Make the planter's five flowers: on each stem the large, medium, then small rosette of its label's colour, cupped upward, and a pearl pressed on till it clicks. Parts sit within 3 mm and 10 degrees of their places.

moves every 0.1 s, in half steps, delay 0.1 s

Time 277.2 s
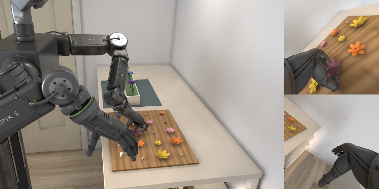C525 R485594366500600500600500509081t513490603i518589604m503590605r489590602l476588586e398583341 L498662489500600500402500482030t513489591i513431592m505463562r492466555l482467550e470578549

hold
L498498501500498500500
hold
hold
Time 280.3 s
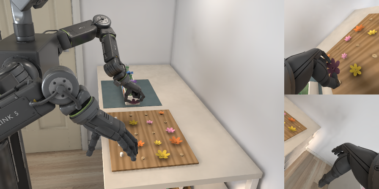C525 R485594366500600500600500509081t513490603i518589604m503590605r489590602l476588586e398583341 L494638523500600500402500482021t513484591i514439592m505463556r492465549l482466545e444562582

L477442643
L477444645
L477446645502502499500
L477450645
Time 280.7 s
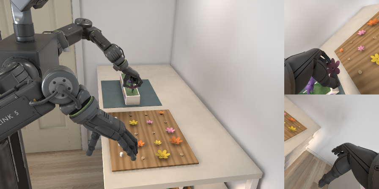C525 R485594366500600500600500509081t513490603i518589604m503590605r489590602l476588586e399583341 L491629545500600499402500481021t513484591i514439592m505463556r492465549l482466545e417569596

L477454645
L478460647
L478468647
L477476649
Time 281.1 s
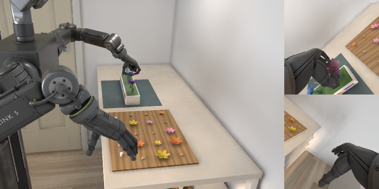C525 R485594366500600500600500509081t513490603i518589604m503590605r489590602l476588586e399583341 L488621568500600500402500482021t513484591i514439592m505463556r492465549l482466545e397577599

L477482651e449532492
L475488652
L475494652
L475498652
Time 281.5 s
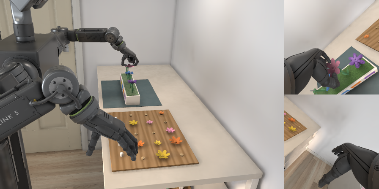C525 R485594366500600500600500509081t513490603i518589604m503590605r489590602l476588586e399583341 L485618593500600500402500482021t513484591i514439592m505463556r492465549l482466545e387582598

L477500651
L477500651
L479502644
L480506635
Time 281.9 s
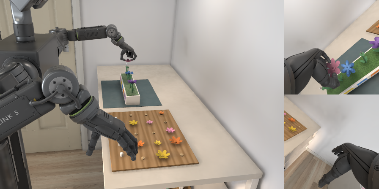C525 R485594366500600500600500509081t513490603i518589604m503590605r489590602l476588586e399583341 L481618617500600499402500482021t513484591i514439592m505463556r492465549l482466545e386582597

L483512618
L486520596503500501500
L490520569
L493518542
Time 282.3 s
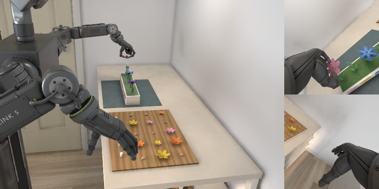C525 R485594366500600500600500509081t513490603i518589604m503590605r489590602l476588586e399583341 L479620637500600499402500483021t513484591i514439592m505463556r492465549l482466545e391579598

L495512523
hold
L499502503
hold
